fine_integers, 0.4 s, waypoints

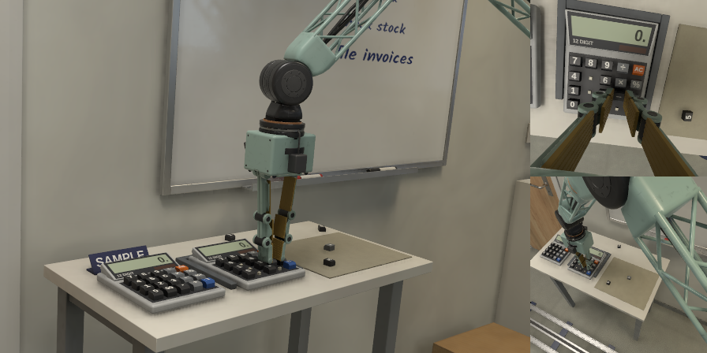R 851 -359 854, 0 0 -100, -100 0 0, 27. Base. Camera 1763 560 1248, -68 -71 -19, -73 68 8
85139,-35939,85444,22199,-22174,-29,2728,0,0,0

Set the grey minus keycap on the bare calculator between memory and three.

85137,-35940,86346,22214,-22180,-36,2643,0,1,-1
